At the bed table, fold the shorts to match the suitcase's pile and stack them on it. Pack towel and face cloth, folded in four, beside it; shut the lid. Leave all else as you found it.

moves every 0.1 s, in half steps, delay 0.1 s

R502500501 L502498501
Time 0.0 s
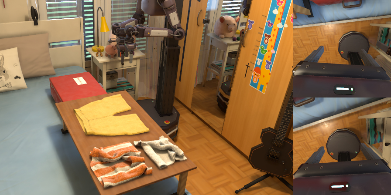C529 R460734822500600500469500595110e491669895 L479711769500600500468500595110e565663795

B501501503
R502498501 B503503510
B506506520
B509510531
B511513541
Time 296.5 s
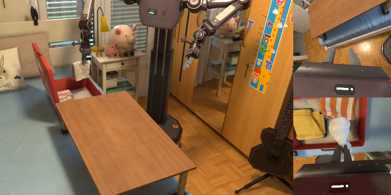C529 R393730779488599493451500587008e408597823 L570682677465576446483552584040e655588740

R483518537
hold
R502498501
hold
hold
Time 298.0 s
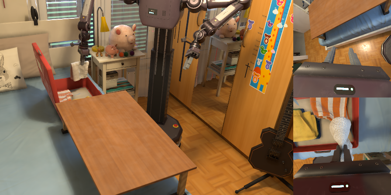C529 R389735787488599494452500588008e408598822 L570682677465576446483552584040e655588740

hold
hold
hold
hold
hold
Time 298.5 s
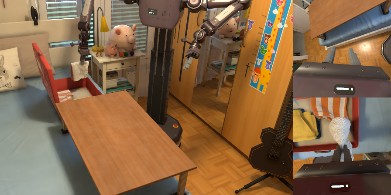C529 R389735787488599494452500588008e408598822 L570682677465576446483552584040e655588740

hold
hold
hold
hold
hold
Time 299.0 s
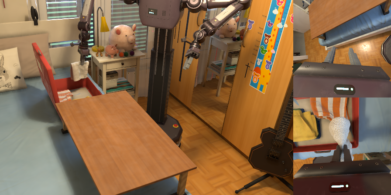C529 R389735787488599494452500588008e408598822 L570682677465576446483552584040e655588740

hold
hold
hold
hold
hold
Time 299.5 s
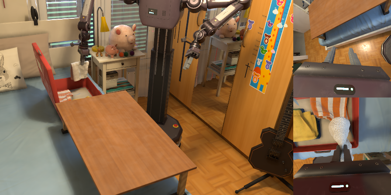C529 R389735787488599494452500588008e408598822 L570682677465576446483552584040e655588740

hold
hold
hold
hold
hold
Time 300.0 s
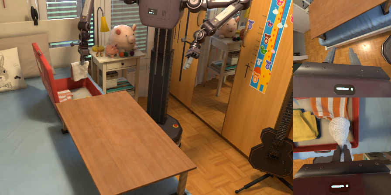C529 R389735787488599494452500588008e408598822 L570682677465576446483552584040e655588740

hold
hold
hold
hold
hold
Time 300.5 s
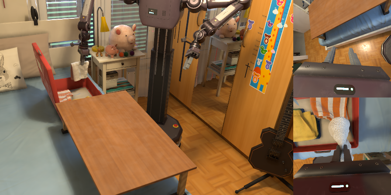C529 R389735787488599494452500588008e408598822 L570682677465576446483552584040e655588740

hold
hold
R495516511
R489534519
R488540521
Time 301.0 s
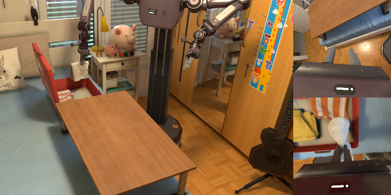C529 R388736788488599494452500588008e407598821 L570682677465576446483552584040e655588740

R490540517
R492538514
R495536511
R497536508
R498534506
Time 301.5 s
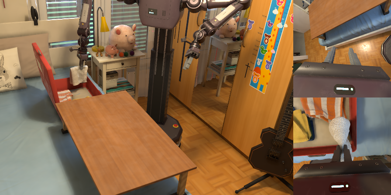C529 R385749792488599494452500588008e403607810 L570682677465576446483552584040e655588740

R499534504e498532479 Le502502501
R500534503
R501534506
R500532497
R503532495503502502500
